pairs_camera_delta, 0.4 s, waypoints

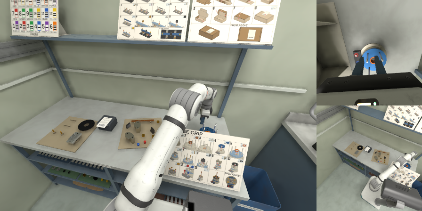R 304 107 865, 1 81 58, 22 -57 79, 29. Base. Head -77 36. Camera 780, 0 -81 -58

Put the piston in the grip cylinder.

position x=-122 y=+8 z=+1 rotation rx=-0.2 ry=-0.3 rz=+0.5 grip=+58 | base forward=+0 left=+0 turn_left=+0.0
